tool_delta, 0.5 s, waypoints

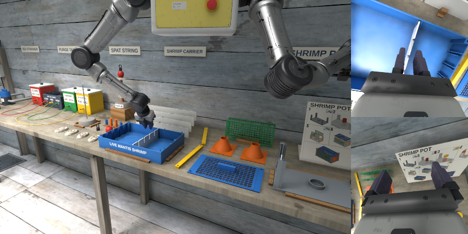R 684 124 893, 37 61 70, 88 1 -47, 94. L -147 415 1096, 16 87 47, 94 0 -33, 22. Base. Camera 532, 0 32 95, 100 0 0

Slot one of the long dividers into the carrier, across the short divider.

R501501500500500500500 L627508539535501437502
